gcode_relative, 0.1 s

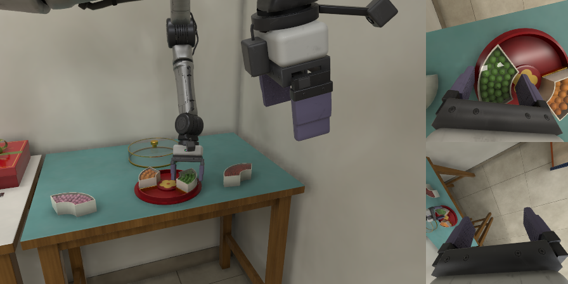R 558 -62 1219, 5 26 -96, 79 -60 -12, 94. L 56 228 842, 28 -34 -90, -77 -63 0, 80. Base. Camera 736 -409 1317, -62 70 -35, 74 67 1

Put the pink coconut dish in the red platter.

T2 G91 G1 X-0.4 Y-0.9 Z9.9 A0.1 B0.0 C-0.2 S79.6
